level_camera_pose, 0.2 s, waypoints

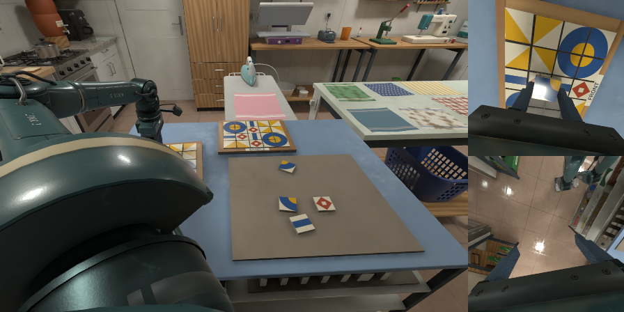R 437 168 -239, 0 100 0, -58 0 82, 110. L -258 434 590, 0 100 -1, 9 -1 -100, 48. Base. Head 55 38. Camera 1409, 0 61 79, 100 0 0
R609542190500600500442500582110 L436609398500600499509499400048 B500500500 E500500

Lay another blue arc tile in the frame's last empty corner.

L423609403500600498511499401039
